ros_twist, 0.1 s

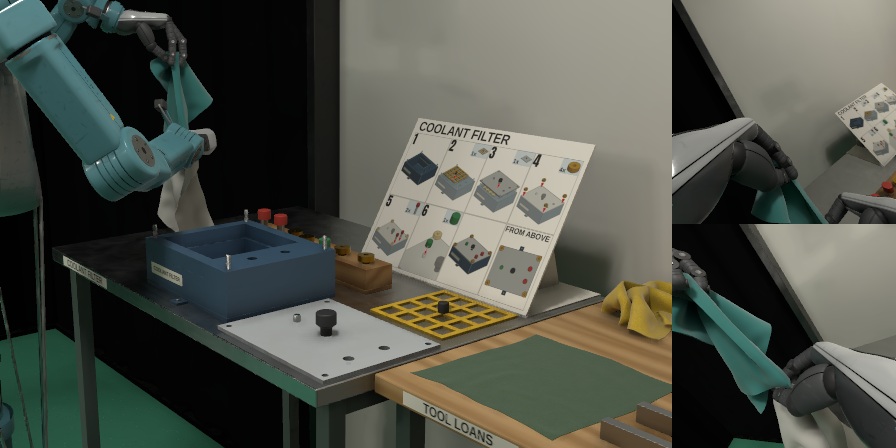R 507 77 196, 0 97 -24, 100 0 0, 0, tips 16 47 121, 24 55 125, 5 54 125. L 502 78 368, 33 -41 -85, -89 17 -42, 0, tips 4 -44 122, 20 -38 120, 5 -57 128. Base. Camera -447 -1663 511, 60 76 -24, 79 -62 0

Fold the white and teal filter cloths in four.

right_twist: {linear: {x: 0.000, y: 0.000, z: 0.000}, angular: {x: 0.00, y: 0.00, z: 0.00}}
right_gripper: {position: 0.000}
right_thumb: {thumb_x: 0.000, thumb_y: 0.000, thumb_z: 0.000}
right_index: {index_x: 0.000, index_y: 0.000, index_z: 0.000}
right_middle: {middle_x: 0.000, middle_y: 0.000, middle_z: 0.000}
left_twist: {linear: {x: 0.000, y: 0.000, z: 0.000}, angular: {x: 0.00, y: 0.00, z: 0.00}}
left_gripper: {position: 0.000}
left_thumb: {thumb_x: 0.000, thumb_y: 0.000, thumb_z: 0.000}
left_index: {index_x: 0.000, index_y: 0.000, index_z: 0.000}
left_middle: {middle_x: 0.000, middle_y: 0.000, middle_z: 0.000}
cmd_vel: {linear: {x: 0.000, y: 0.000}, angular: {z: 0.00}}
